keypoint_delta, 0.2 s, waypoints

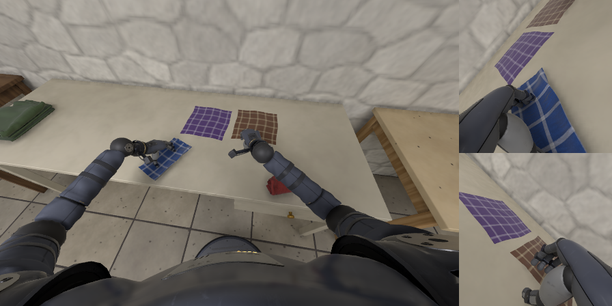R 71 576 461, -6 94 33, -16 -34 93, 40, tips 15 19 125, 21 74 126, 4 74 125, -13 74 121, -28 77 109. L -320 640 421, 1 100 2, -55 2 -84, 96, tips 16 8 123, 21 -104 125, 4 -106 125, -13 -107 121, -28 -104 102. Base. Head -5 55. Camera 1454, 0 82 57, 100 0 0

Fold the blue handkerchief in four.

R500501499500501499499496507t500500500i500500500m500500500r500500500l500499500 L469502504525501493475500508t499500500i500498500m500501500r501500500l500501500 B500500500 E502500
